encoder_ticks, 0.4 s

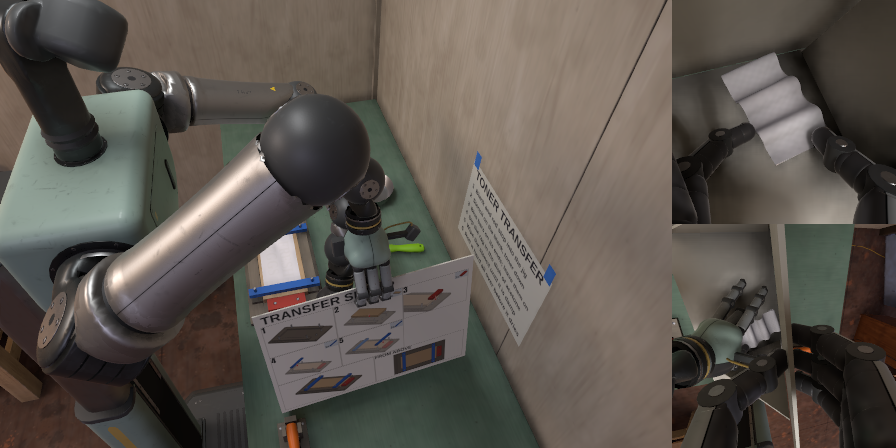R joints 133 4 -128 115 -59 29 -85, 443 -92 360, 1 -26 -96, 7 -96 26, 0, tips 0 -4 144, 23 11 145, 0 11 145, -23 11 145. L joints 71 22 -103 101 -50 -2 148, 375 -67 133, -21 -46 -86, -96 27 9, 47, tips 0 33 144, 23 -102 130, 0 -32 146, -23 -105 127. Torso joints 908. Base. Camera 300 -576 1108, 12 66 -74, 98 -20 -2
3561,2093,588,3356,1375,2373,1086,0,0,-4,144,23,11,145,0,11,145,-23,11,145,2855,2301,878,3203,1482,2023,3737,47,0,33,144,23,-102,130,0,-32,146,-23,-105,127,908,0,0,2048

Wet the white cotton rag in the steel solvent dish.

3563,2093,590,3356,1373,2377,1085,0,0,18,132,23,-5,138,0,-2,139,-23,-2,138,2853,2301,877,3200,1481,2027,3737,37,0,29,144,23,-103,129,0,-26,146,-23,-102,129,908,0,0,2048
